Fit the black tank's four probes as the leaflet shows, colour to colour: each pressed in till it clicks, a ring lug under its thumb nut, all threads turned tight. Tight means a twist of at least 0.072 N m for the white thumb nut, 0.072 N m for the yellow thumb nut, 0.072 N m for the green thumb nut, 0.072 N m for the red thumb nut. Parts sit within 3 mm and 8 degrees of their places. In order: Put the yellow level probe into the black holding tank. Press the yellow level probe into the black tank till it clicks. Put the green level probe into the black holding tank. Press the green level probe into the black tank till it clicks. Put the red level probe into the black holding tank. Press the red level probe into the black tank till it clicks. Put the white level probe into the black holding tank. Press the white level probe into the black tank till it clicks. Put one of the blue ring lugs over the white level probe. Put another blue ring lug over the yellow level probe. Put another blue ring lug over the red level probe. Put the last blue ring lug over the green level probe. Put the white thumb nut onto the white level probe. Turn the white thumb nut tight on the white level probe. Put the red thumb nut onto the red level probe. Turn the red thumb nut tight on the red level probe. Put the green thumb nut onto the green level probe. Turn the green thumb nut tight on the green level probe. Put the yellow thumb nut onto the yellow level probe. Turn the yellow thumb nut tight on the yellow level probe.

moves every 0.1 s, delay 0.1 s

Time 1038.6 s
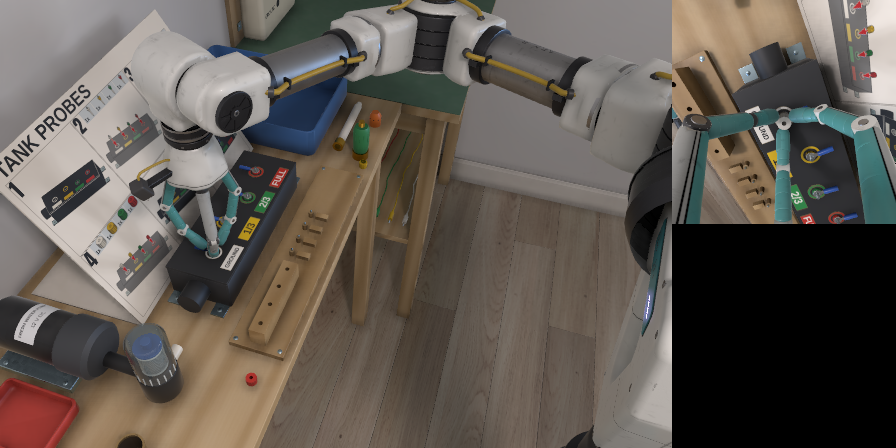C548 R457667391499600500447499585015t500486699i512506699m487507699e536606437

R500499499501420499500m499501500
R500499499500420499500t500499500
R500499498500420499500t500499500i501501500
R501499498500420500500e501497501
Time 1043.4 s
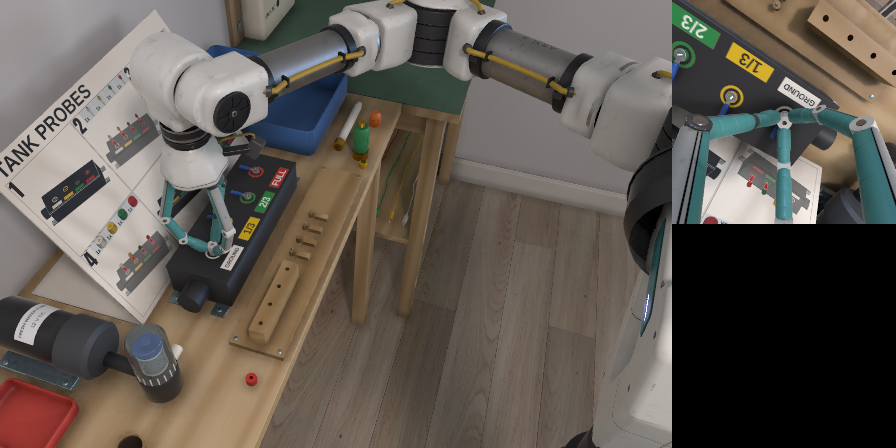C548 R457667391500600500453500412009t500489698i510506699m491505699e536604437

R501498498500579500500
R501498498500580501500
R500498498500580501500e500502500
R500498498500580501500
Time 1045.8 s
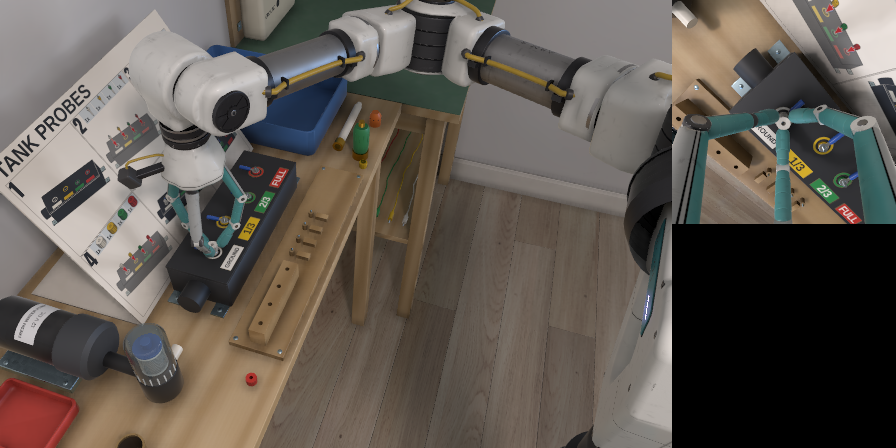C548 R457667391500600500477500597014t500487699i511506699m488506700e536606437

R501499499500421500500
R501499499500421500500t500501500
R501499498500420500500t500499500i501501500m498501500
R500499499501420500500m498502500e500497500
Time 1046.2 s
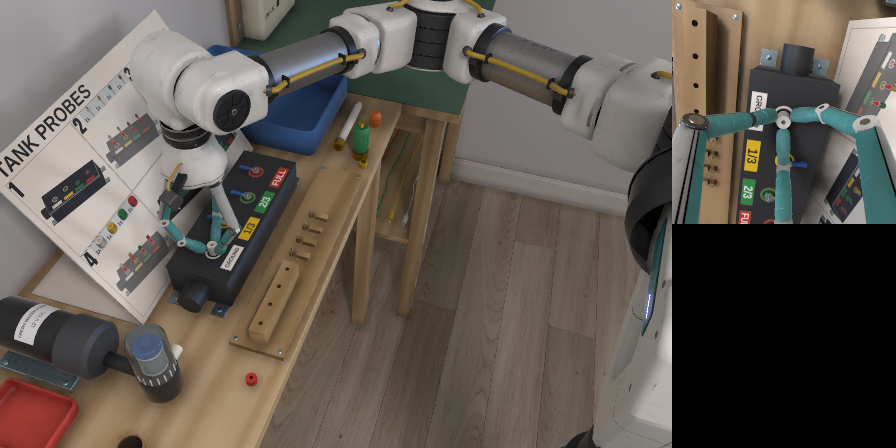C548 R457667391500600500410500544015t500486699i513507699m488506700e536605437

R500499499501420500500
R500499499501420500500t500499501i501500500
R501499498500420500500
R501499499500421500500e500497501
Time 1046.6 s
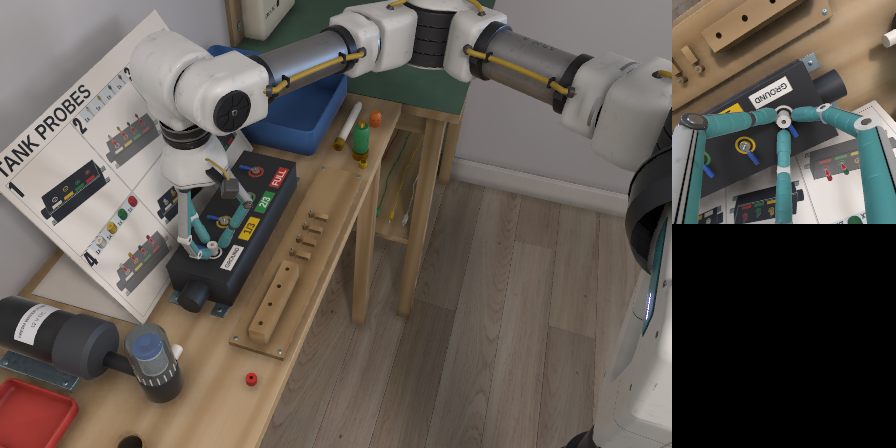C548 R457667391500600500410500457019t500484699i514508700m486508700e536605437

R501499499500421500500
R501499499501421500500
R500498499501420500500
R500498498501420500500e500497500
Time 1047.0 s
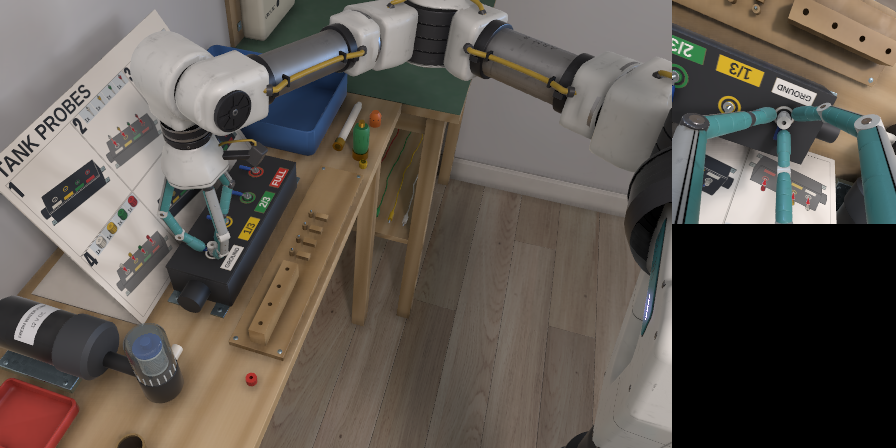C548 R457667391500600500477500403020t500484700i514508700m486508700e536604437

R500498498500420500500
R501499499500421500500
R501499499500421500500
R501499499500421500500e500498500
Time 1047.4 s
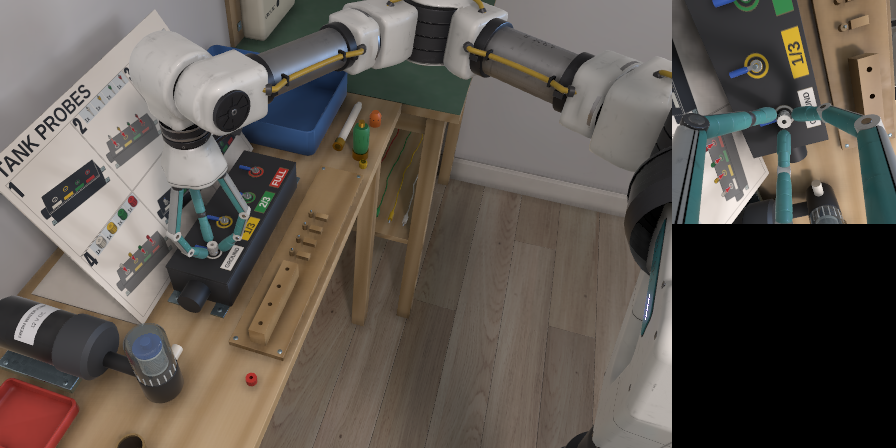C548 R457667391500600500561500421020t500484700i514508700m486508700e536603437

R501499498501420500500
R500499498501420500500
R501499498500420500500
R500499499500424500500e501499501
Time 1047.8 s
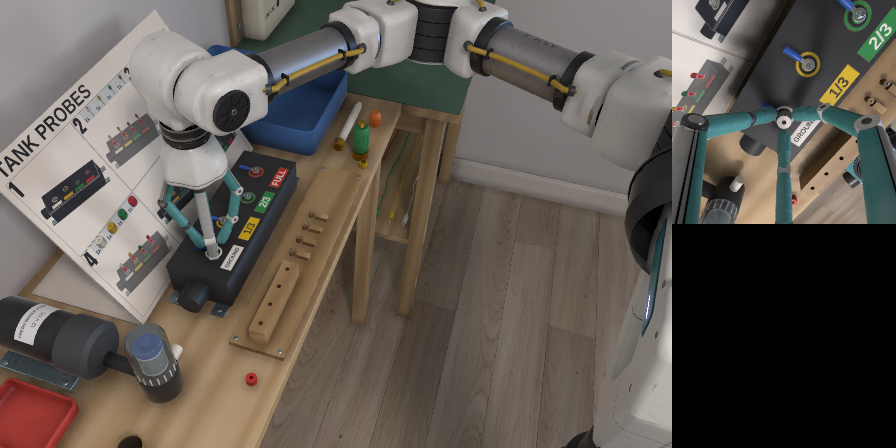C548 R457667391500600500600500498020t500484700i514508700m486508700e536603437

R501499499500445500500
hold
hold
hold
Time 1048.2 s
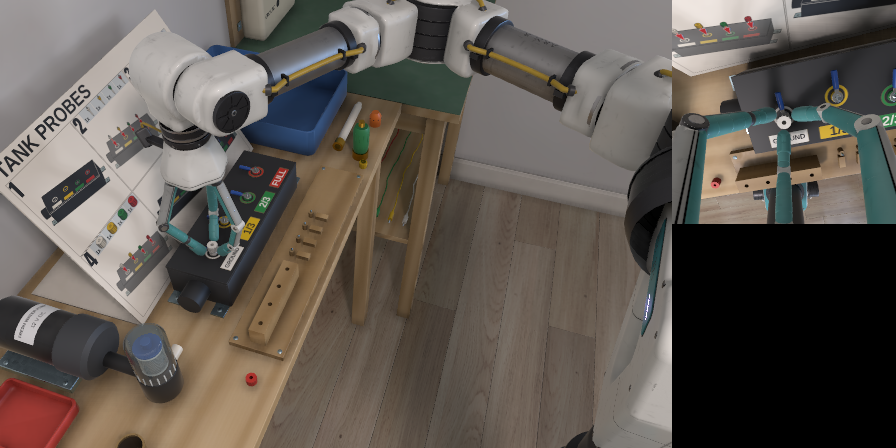C548 R457667391500600500585500553020t500484700i514508700m486508700e536602437

R500498499500499500500
hold
hold
hold
Rt500506500i496498500m505497500
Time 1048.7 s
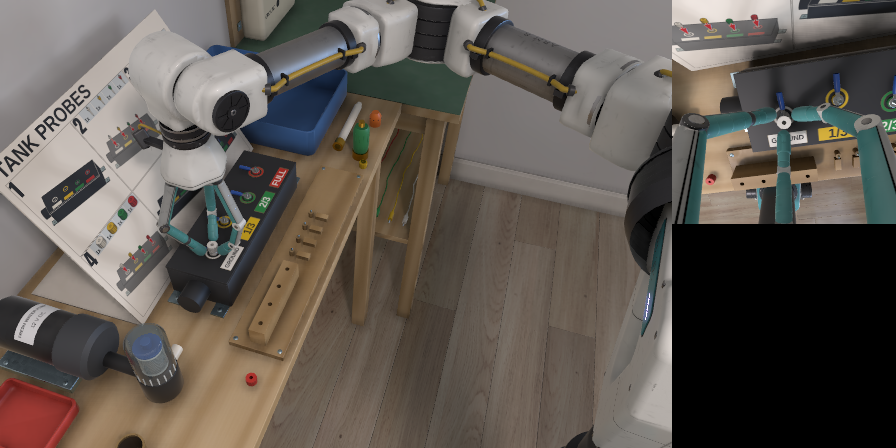C548 R457667391500600500584500555020t500484700i514508700m486508700e536602437

hold
Rt500506500i496498500m505497500
Rt500501500i496497500m501500500
Rt500505498i495497498m506497498
Rt500510496i489493495m513493495
Rt500512495i488493494m514492494
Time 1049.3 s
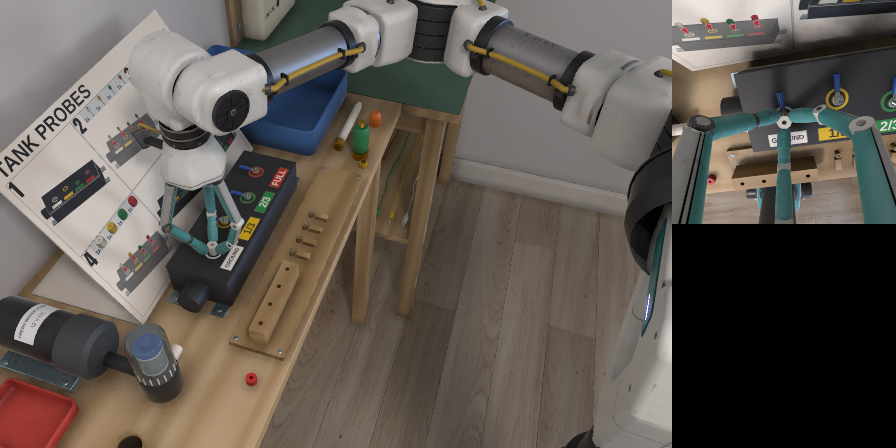C548 R457667391500600500584500555010t500489700i510506699m490506700e536602437

Rt500511496
R501499499500513501500
R501499499500537501500m512492495
R501499499500559500500
R501499499500573500500e500501500
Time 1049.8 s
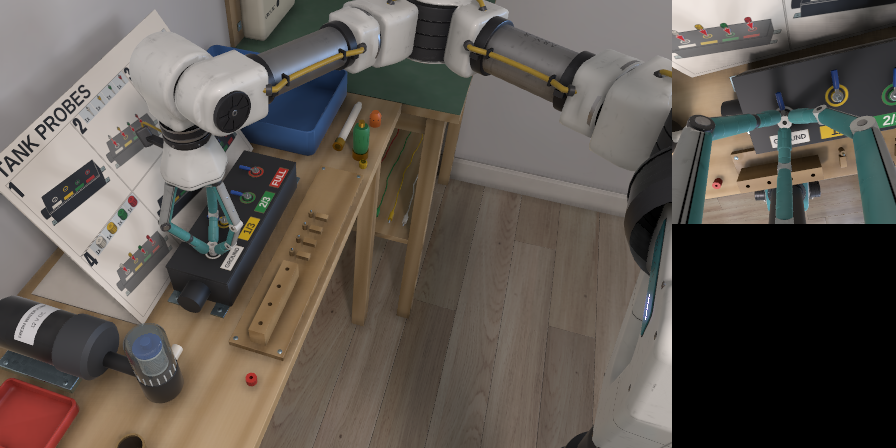C548 R457667391499600500594501535009t500490699i510506699m490506700e536603437

R500499499500578500500i487493495m513491494
R501499499500579500500t500512495i485492494m515490493
R501499499500579500500t500513495i483491493m516489493e500501500
R501499499500580500500t500514495m517489493
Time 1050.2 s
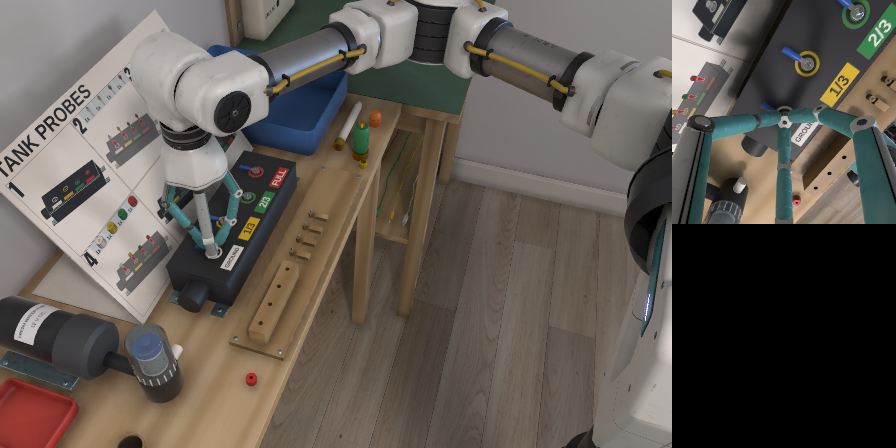C548 R457667391499600500588500452009t500490699i510506699m490505699e536603437

R501498499500580500500m517490493
R501498499500580500500
R501498498499579500500e500502500
R501498498500579500500
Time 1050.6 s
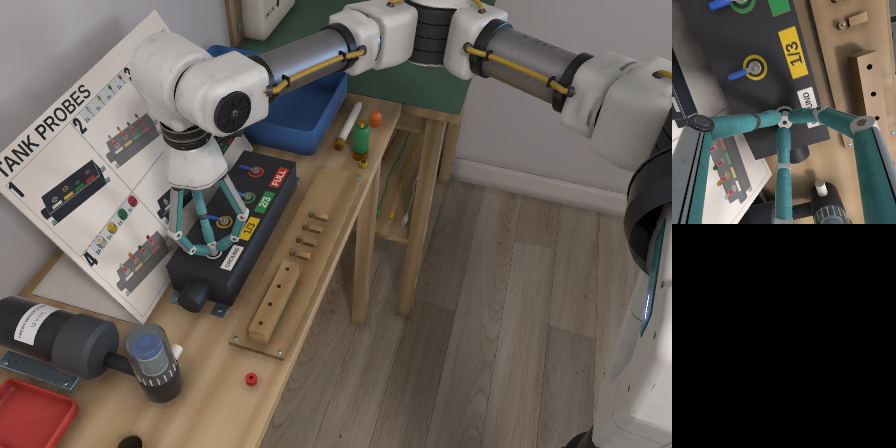C548 R457667391500600500518500402009t500490699i510506699m490505699e536604437

R501498498500580500500
R501498498500580500500e500502499
R501498498499580500500
R500498498499579500500
